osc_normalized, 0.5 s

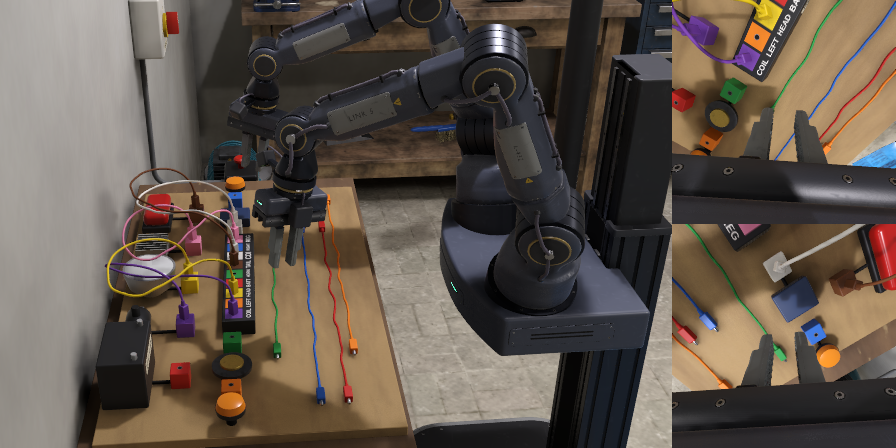R 547 -194 156, 15 -5 -99, 89 -43 16, 21. L 503 185 156, 16 5 -99, -89 -42 -16, 21. Camera 539 1444 913, -9 -87 -48, -100 10 0

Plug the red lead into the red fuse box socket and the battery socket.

[-0.485, 0.169, -0.093, -0.490, 0.203, 0.197, 0.62, -0.320, 0.675, -0.088, 0.496, 0.203, -0.197, 0.62]
